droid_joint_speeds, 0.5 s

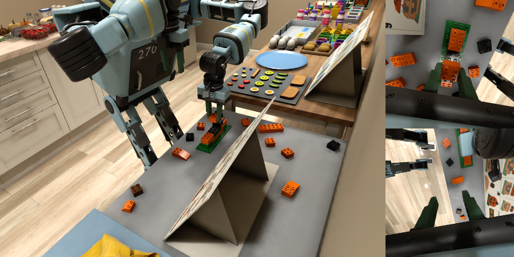R joints 120 36 -75 133 -73 100 -1, 318 -119 322, 0 0 -100, 99 17 0, 48. L joints 112 8 -107 100 86 -73 9, 403 -22 110, -1 -1 -100, -99 -13 1, 31. Torso joints 433. Base. Camera 912 -677 652, -56 59 -58, 76 65 -8

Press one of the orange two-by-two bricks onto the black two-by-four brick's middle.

[0.01, -0.03, 0.00, 0.00, 0.01, 0.00, 0.03, 0.57, 0.01, 0.02, 0.00, 0.03, -0.01, 0.01, 0.01, 0.99, 0.000, -0.006, 0.006, 0.028]
